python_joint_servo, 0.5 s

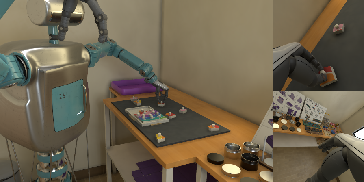R joints 123 53 -55 93 83 -115 36, 467 -322 474, 0 0 -100, 100 0 0, 96, tips 15 -12 123, 21 106 124, 4 106 125. L joints 74 107 -93 108 56 -33 51, 366 592 44, -1 0 -100, -89 -45 1, 2, tips 15 -33 125, 17 -57 125, 7 -43 70. Torso joints 270. Base. Camera 810 -779 496, -40 88 -26, 91 41 0
right.servo_j([2.149, 0.917, -0.961, 1.622, 1.446, -2.003, 0.636])
right.gripper.move(0.096)
right.move_thumb(0.015, -0.012, 0.123)
right.move_index(0.021, 0.106, 0.124)
right.move_middle(0.004, 0.106, 0.125)
left.servo_j([1.294, 1.865, -1.630, 1.892, 0.984, -0.574, 0.891])
left.gripper.move(0.002)
left.move_thumb(0.015, -0.033, 0.125)
left.move_index(0.017, -0.057, 0.125)
left.move_middle(0.007, -0.043, 0.070)
torso.move(0.270)
base.move(0.000, 0.000, 0.000)

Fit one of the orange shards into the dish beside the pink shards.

left.servo_j([1.285, 1.935, -1.520, 1.967, 1.119, -0.636, 0.745])
left.gripper.move(0.000)
left.move_thumb(0.016, -0.042, 0.122)
left.move_index(0.018, -0.049, 0.123)
left.move_middle(0.007, -0.043, 0.065)
